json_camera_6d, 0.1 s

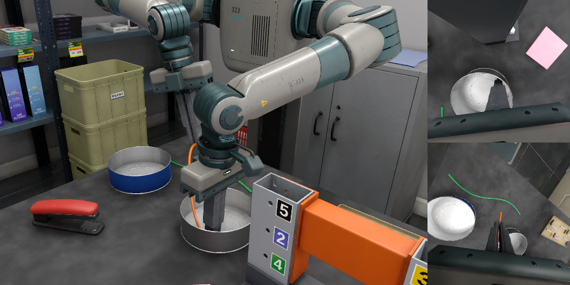R -40 -9 875, 20 93 31, 92 -7 -40, 4. L -2 176 727, -5 89 46, -68 30 -66, 0. Camera 493, 1 -90 -43
{"right": {"position": [-0.040, -0.009, 0.875], "rotation": [0.346, -0.365, 0.864, 0.916, -0.068, -0.395], "gripper": 0.004}, "left": {"position": [-0.002, 0.176, 0.727], "rotation": [0.728, 0.346, -0.592, -0.683, 0.302, -0.665], "gripper": 0.000}}

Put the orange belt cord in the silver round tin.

{"right": {"position": [-0.011, -0.004, 0.875], "rotation": [0.626, -0.383, 0.679, 0.725, -0.033, -0.688], "gripper": 0.000}, "left": {"position": [-0.003, 0.177, 0.726], "rotation": [0.739, 0.357, -0.571, -0.671, 0.308, -0.675], "gripper": 0.000}}
